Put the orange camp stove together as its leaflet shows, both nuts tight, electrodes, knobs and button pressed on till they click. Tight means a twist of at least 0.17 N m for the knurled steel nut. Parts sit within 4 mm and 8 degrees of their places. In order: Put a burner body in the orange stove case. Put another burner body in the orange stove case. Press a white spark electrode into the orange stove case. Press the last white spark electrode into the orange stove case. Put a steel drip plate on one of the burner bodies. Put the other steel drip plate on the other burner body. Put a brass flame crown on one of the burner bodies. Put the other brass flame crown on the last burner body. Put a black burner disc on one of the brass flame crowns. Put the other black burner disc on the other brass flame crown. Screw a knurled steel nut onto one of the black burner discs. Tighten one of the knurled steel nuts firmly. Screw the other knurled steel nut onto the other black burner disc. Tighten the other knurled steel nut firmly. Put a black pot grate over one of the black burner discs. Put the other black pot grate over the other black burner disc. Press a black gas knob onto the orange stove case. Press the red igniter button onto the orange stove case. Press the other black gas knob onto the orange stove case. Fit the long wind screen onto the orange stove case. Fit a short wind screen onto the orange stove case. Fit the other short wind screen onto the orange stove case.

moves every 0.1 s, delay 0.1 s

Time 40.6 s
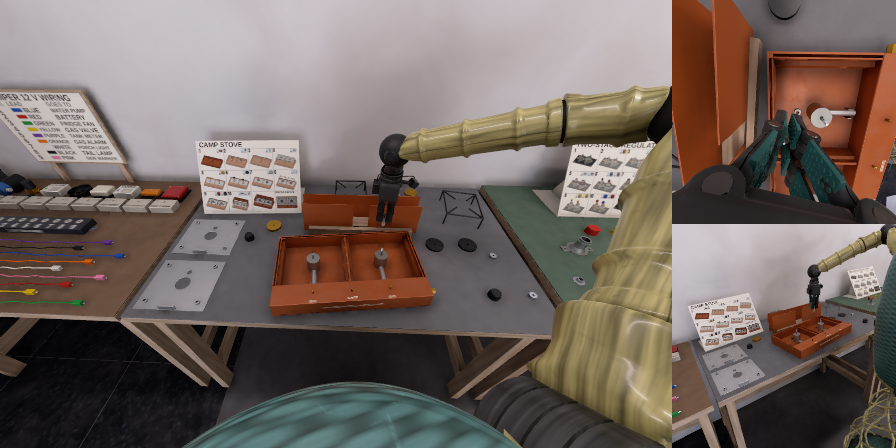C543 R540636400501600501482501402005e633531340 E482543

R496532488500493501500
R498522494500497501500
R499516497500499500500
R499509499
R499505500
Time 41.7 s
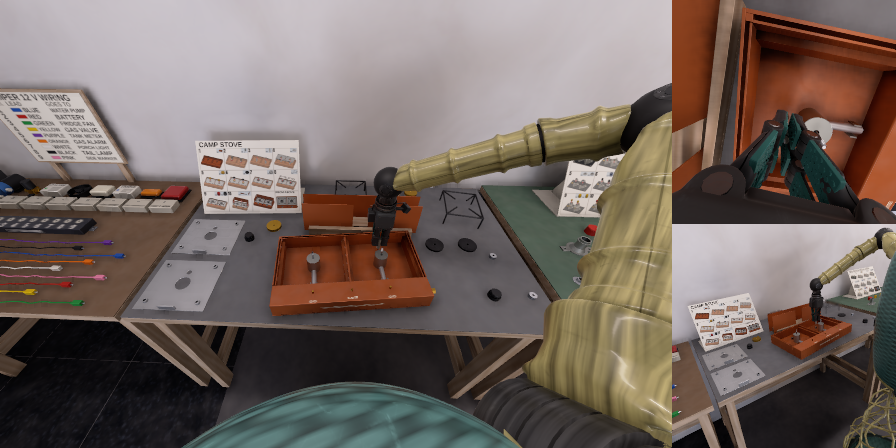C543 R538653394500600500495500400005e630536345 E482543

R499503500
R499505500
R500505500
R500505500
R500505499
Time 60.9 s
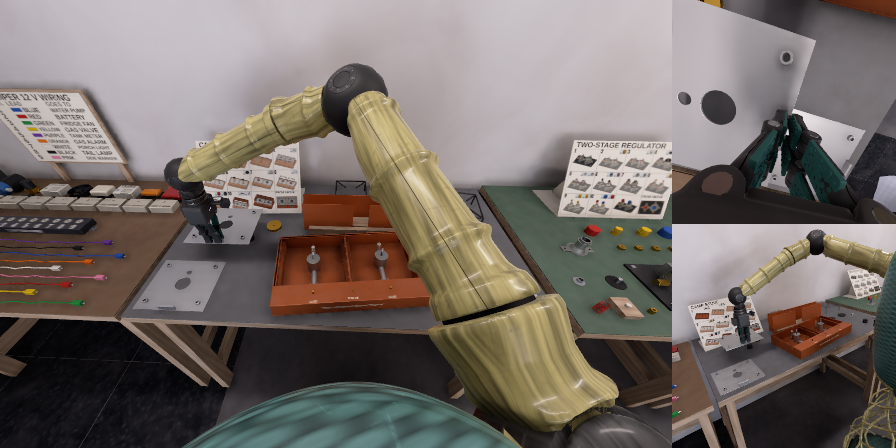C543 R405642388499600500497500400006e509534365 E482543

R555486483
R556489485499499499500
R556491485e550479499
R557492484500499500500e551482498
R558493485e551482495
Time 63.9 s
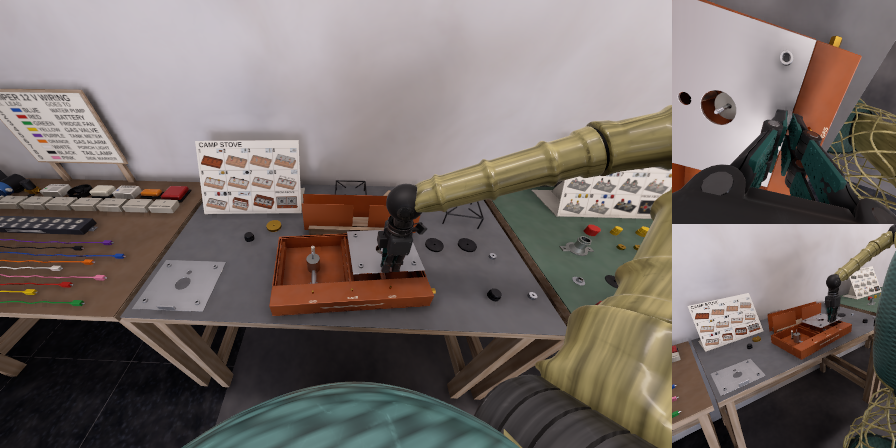C543 R540646361500600499506499400006e642530331 E482543

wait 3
R499499499
hold
hold
R499499500501500500500
hold
hold
R499499498
R499500497502499500500
R499501498
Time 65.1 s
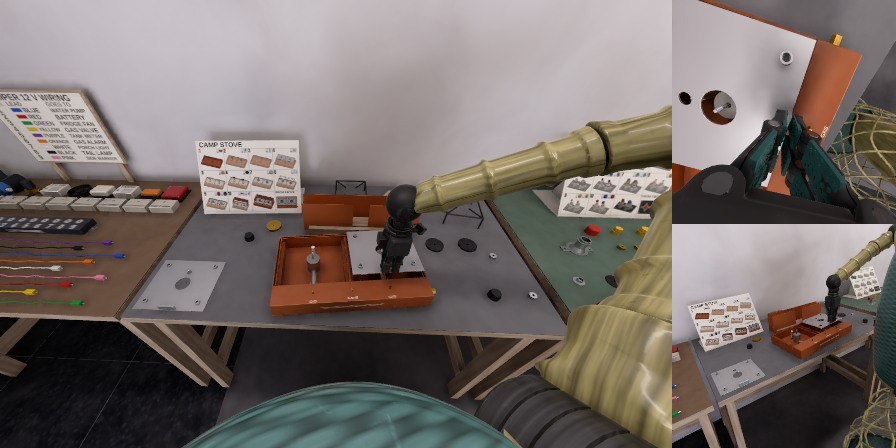C543 R540646360500600500507500400006e641530331 E482543

R499501499
R499502500
R500503500
R500504500
R499505500
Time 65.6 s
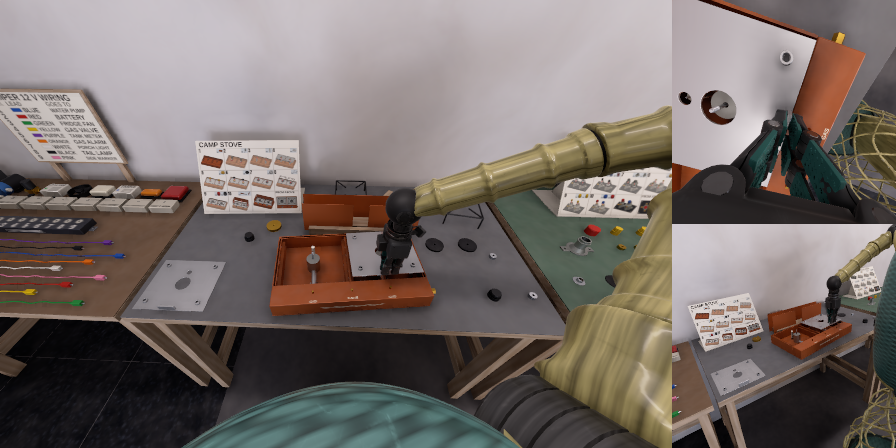C543 R540648360500600500507500400006e641530332 E482543

R499505500
R499504499
R500504499
R500504500
R499505500
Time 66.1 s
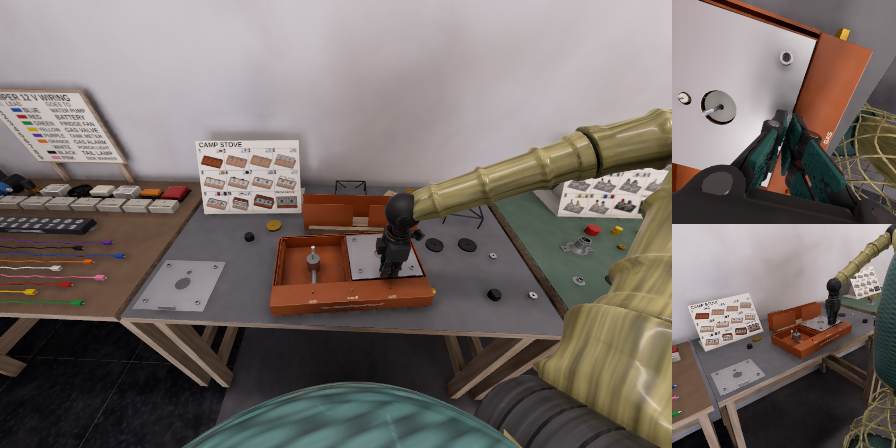C543 R540651360500600500507500400006e640531333 E482543

R499505500
R499504500e500504502
R500504499e500505502
R500505499e499503502
R499504500e498502502
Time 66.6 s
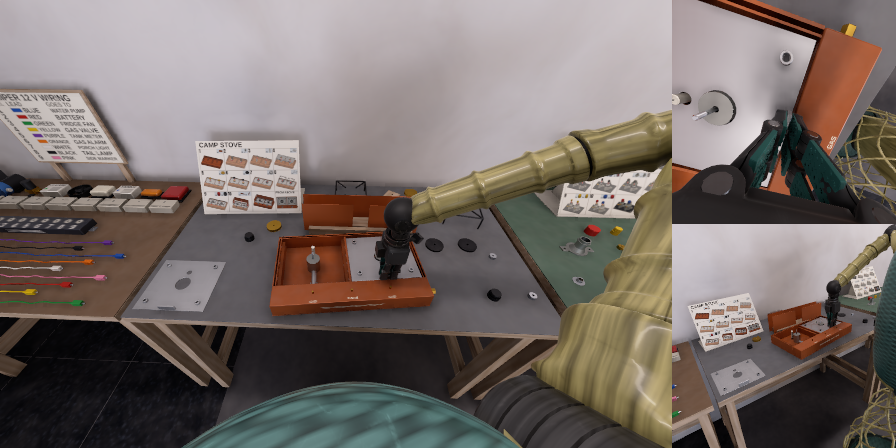C543 R540654360500600500507500400006e639533335 E482543

R499504500
R499499500
hold
R500499500
hold
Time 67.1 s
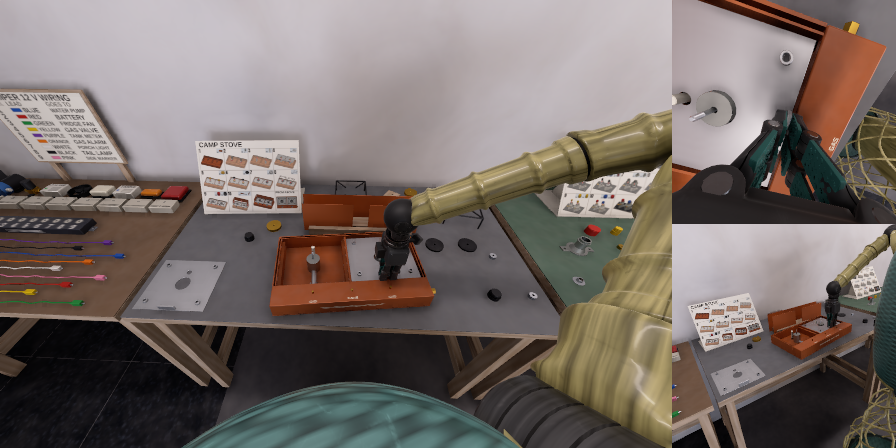C543 R540655360500600500507500400006e638533335 E482543

hold
hold
R499500500500500500514
R499500500500500500508
R500500499
hold
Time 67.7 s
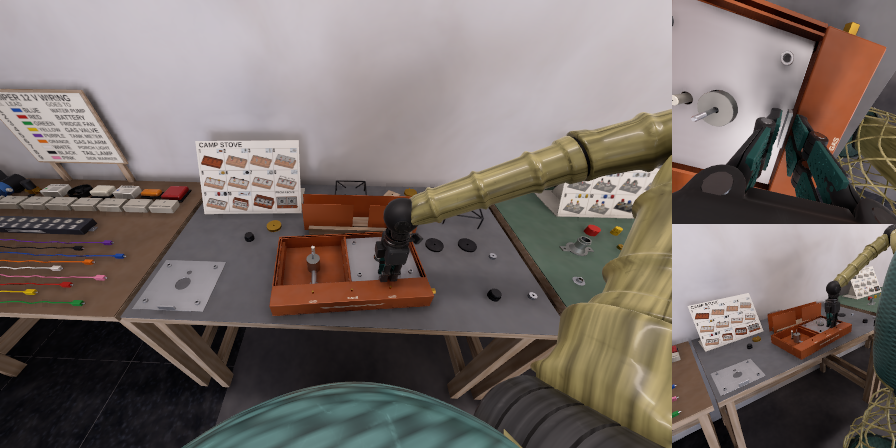C543 R540655361500600500507500400019e638532335 E482543

hold
hold
R497494499
R492488499
R478483497
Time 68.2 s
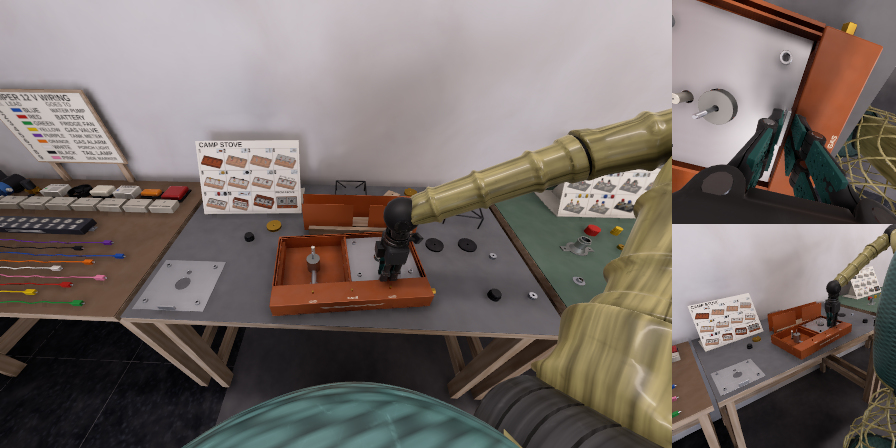C543 R539653360500600500507500400014e638532335 E482543

R463481495500501500505e467479519
R450482495e453477527
R443486494500501500503e443476530
R441491492499502500500e438480530
R440494492e437486528
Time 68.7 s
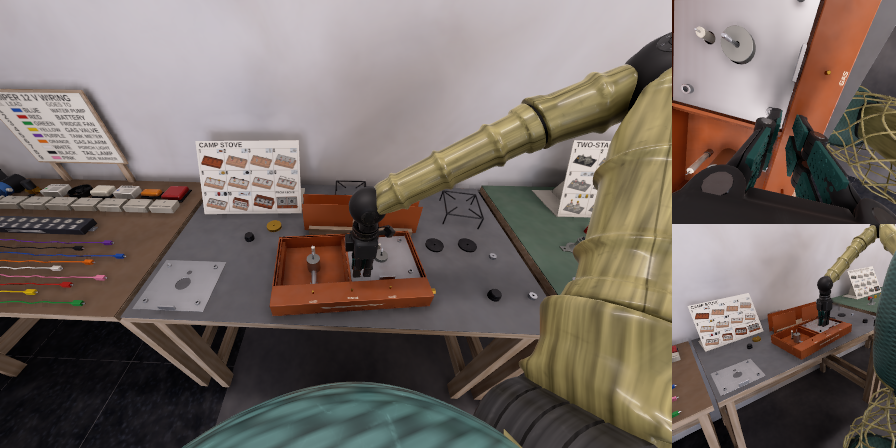C543 R516644358500600501505501400017e618520346 E482543

R439496493500501501500e436489525
R439499493500501501504e436492522
R439501493500501501500e437497520
R439501493500501501504e438500517
R439502493500502501500e438501513
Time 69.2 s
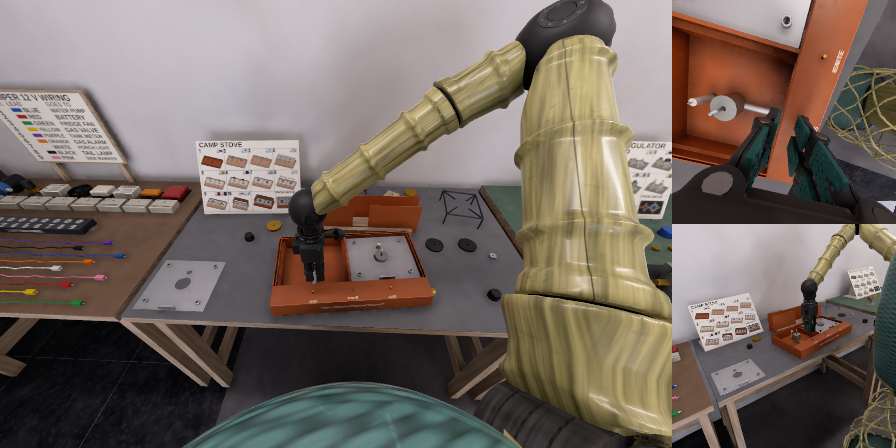C543 R483644354501600500503500400023e582514360 E482543

R439504493e439504510
R439504494500501501500e441506508
R439503494500501501500e442507505
R440503493500501501500e444509503
R439504493500501501505e445511501
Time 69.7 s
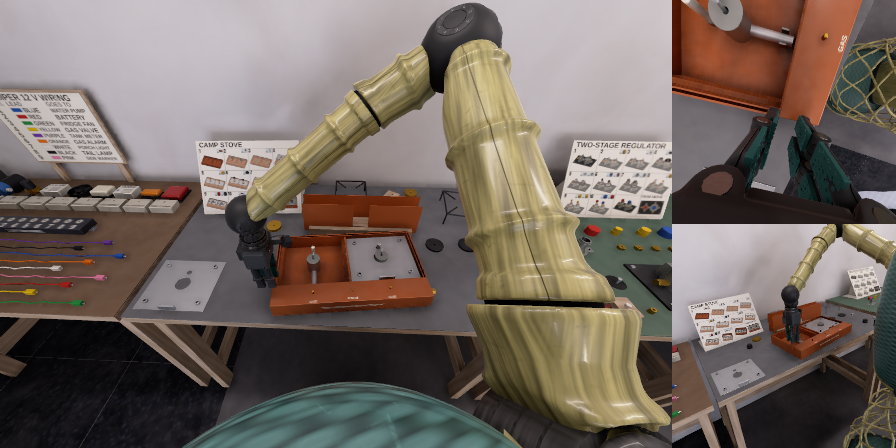C543 R449645350501600500501500400023e548516365 E482543

R440504494500502501500e446512498
R439504494e447514496
R439506493501501501497e448516495
R440507493501501501500e449518493
R440508494e450519491
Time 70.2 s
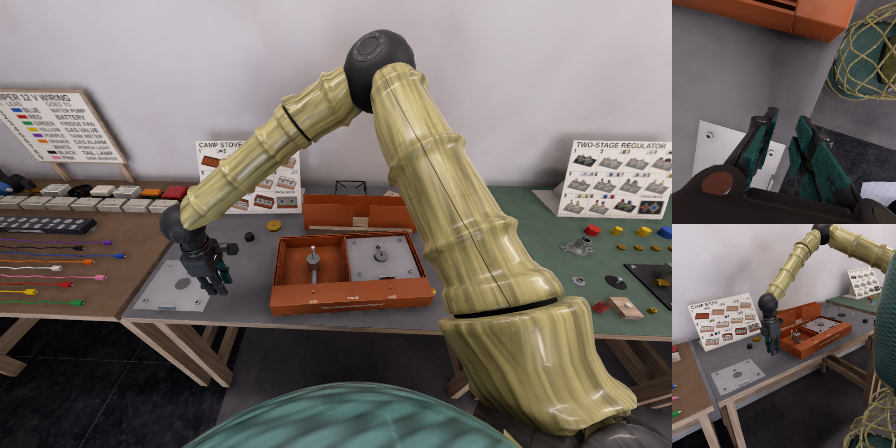C543 R416648346501600500498500400025e518524364 E482543

R440509494500501501500e450521489
R441512494500502501500e451523487
R443514494e454526486
R450515496501501501500e459525486
R460515497e466522487
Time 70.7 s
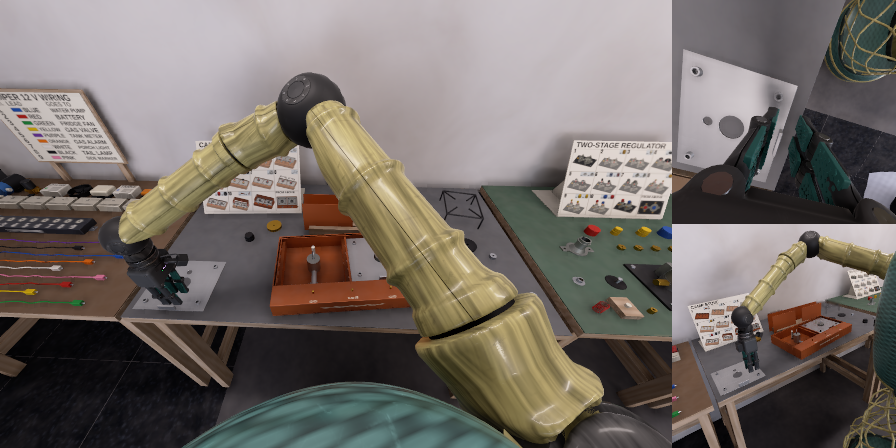C543 R384654343501600499496499400025e491536358 E482543

R474514498e477517491
R486512499e487512495
R494507501
R498503502
R500501501
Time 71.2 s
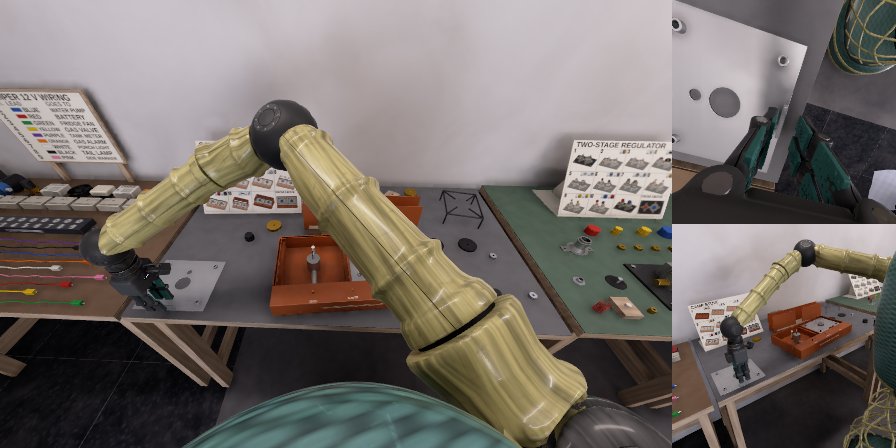C543 R374660342500600500496500400025e479545353 E482543

hold
hold
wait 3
R501500500
hold
hold
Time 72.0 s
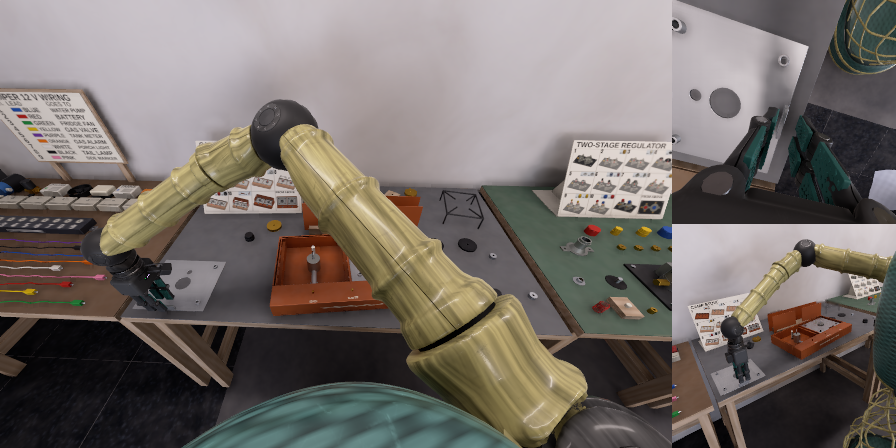C543 R374660342500600500496500400025e479545354 E482543

hold
R500506501500501500500
R500513502
R499515502
R499514501
R500509500
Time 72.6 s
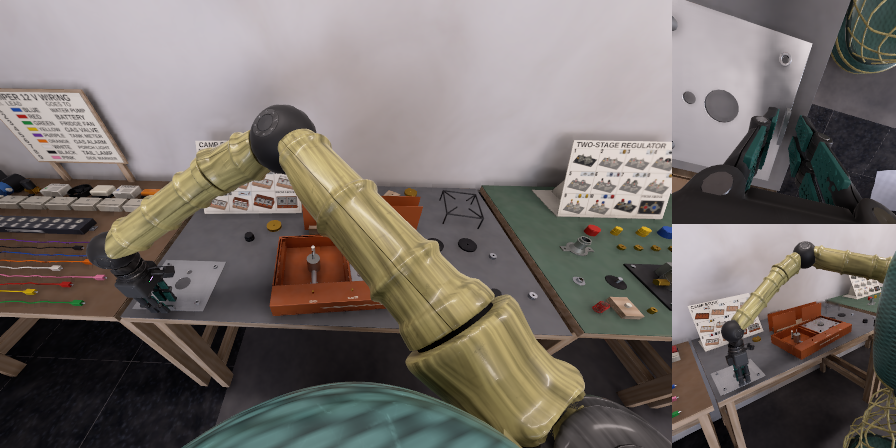C543 R374665343500600500495500400025e478547354 E482543

hold
hold
R500499500500500500474
hold
hold
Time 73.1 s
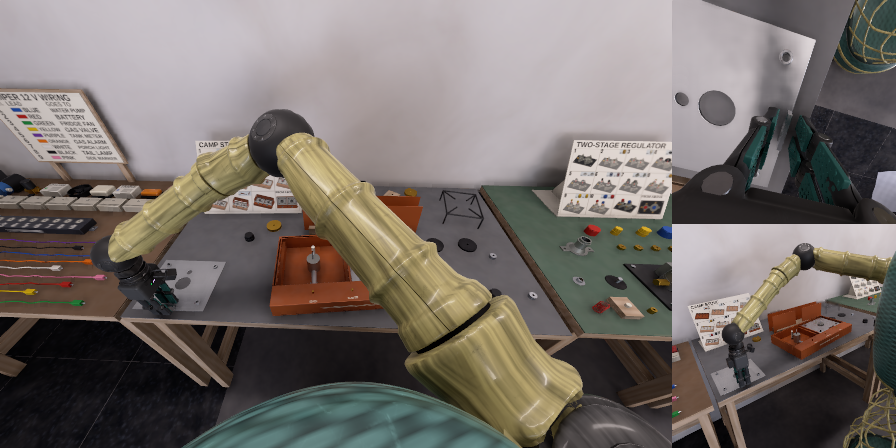C543 R374667343500600500495500400021e477548354 E482543

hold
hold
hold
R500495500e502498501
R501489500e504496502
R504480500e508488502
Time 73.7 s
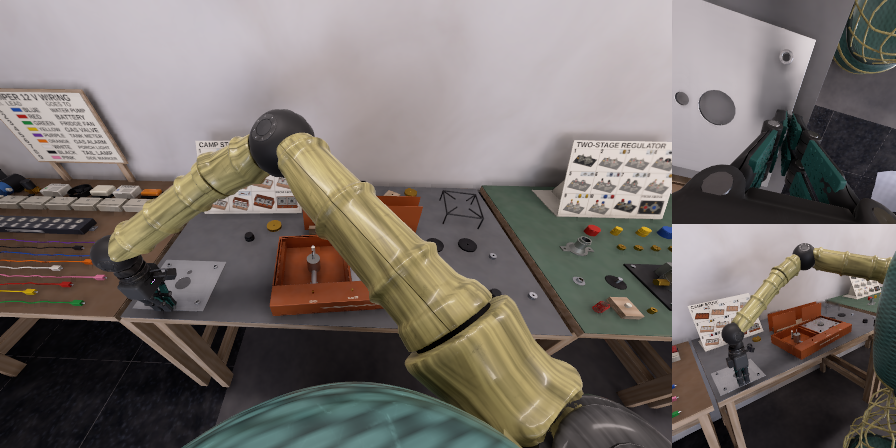C543 R374666343500600499495499400006e478548354 E482543

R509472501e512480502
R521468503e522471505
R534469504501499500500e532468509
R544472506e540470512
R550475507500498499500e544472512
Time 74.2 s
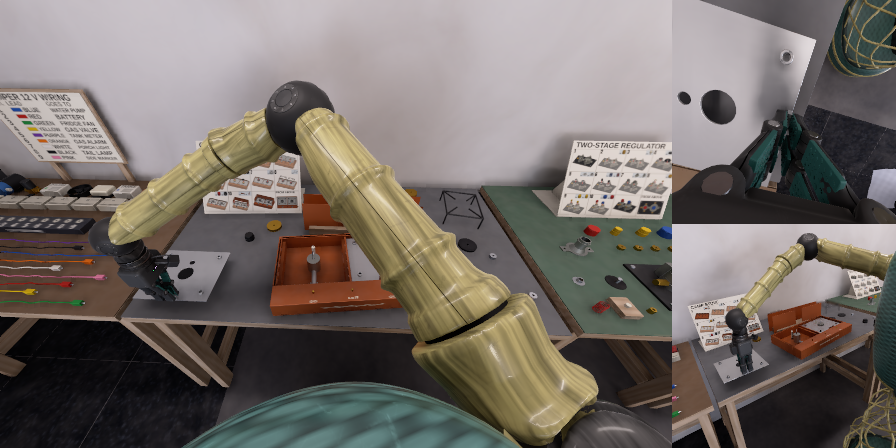C543 R383653344499600500495500400006e488537357 E482543

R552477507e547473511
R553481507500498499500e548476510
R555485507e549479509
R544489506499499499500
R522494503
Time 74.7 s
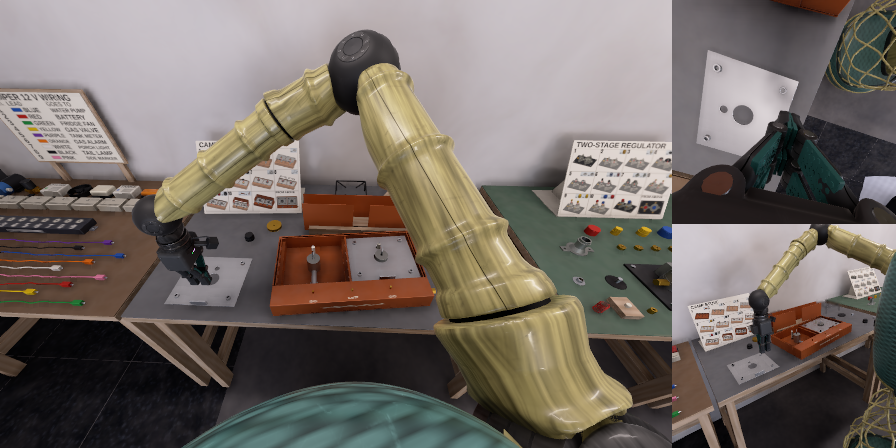C543 R411641348499600501498501400000e514522362 E482543

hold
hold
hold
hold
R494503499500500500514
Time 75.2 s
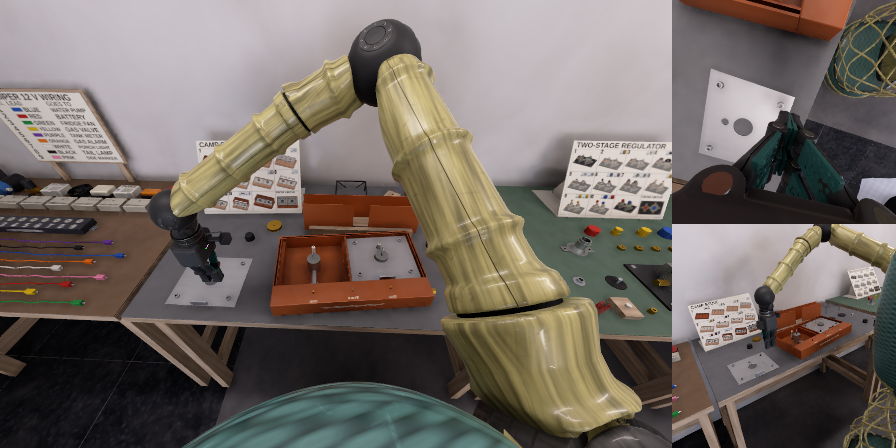C543 R417640348500600500499500400000e519520363 E482543

R484508498500501500526
R471516497500502500500
R462523496500502500500e462523497
R463532496500502500500e462529498
R471536497e468528498
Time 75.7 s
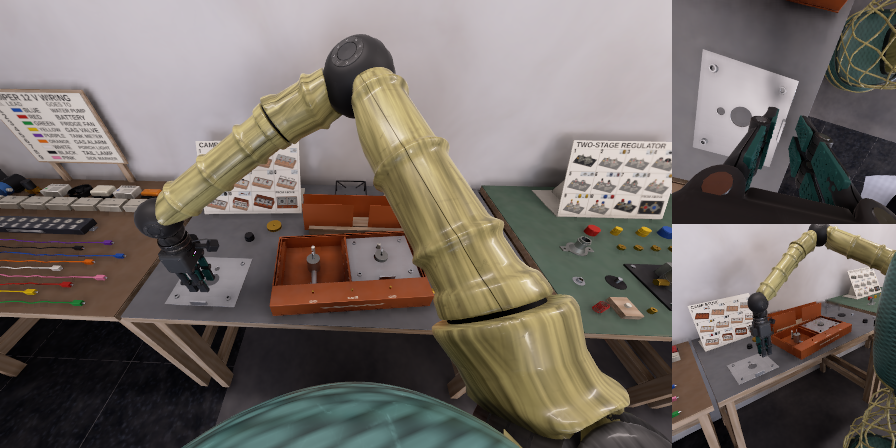C543 R405646347500600500497500400026e507527362 E482543

R483530498e478521498
R493521499501501501500e488513499
R498511500
R500505500
hold
